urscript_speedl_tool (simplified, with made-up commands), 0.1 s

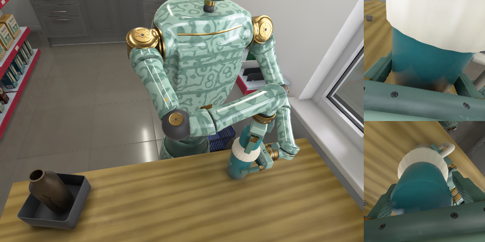R 284 595 468, -1 100 0, 38 1 93, 95. L 274 729 463, -97 18 -18, -19 0 98, 93. Base. Camera 817, 4 73 68, 100 -5 0

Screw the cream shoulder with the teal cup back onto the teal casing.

right: speedl(in_tool([-0.001, -0.005, -0.001, 0.00, -0.02, -0.97]), a=5)
right: rq_move(34)
left: speedl(in_tool([0.000, 0.000, 0.000, 0.00, 0.00, 0.00]), a=5)
left: rq_move(53)
set_base([0.000, 0.000, 0.00])
